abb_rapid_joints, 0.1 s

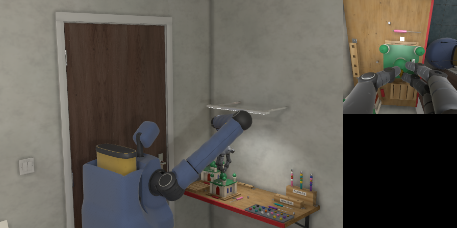R joints 133 24 -120 101 -72 35 -14, 751 -95 191, 2 0 -100, -100 5 -2, 5, tips 0 -9 175, 15 23 178, -15 14 175. Torso joints 463. Base. Camera -1581 -1869 1049, 71 69 -16, 70 -72 -1
MoveAbsJ [133.3,23.9,-120.0,101.5,-71.8,34.9,-14.2], vmax, fine, tool0;
g_MoveTo 5.3;
Set_thumb [0.0,-9.4,174.8];
Set_index [15.2,22.7,177.8];
Set_middle [-15.2,14.1,175.2];
Set_torso [462.9];
Set_base [0.0,0.0,0.0];

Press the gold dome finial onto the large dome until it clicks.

MoveAbsJ [132.4,23.9,-120.2,101.8,-71.4,34.0,-13.8], vmax, fine, tool0;
g_MoveTo 0.0;
Set_thumb [0.0,-4.4,173.0];
Set_index [15.2,22.4,177.7];
Set_middle [-15.2,7.5,173.3];
Set_base [-0.2,0.1,0.0];
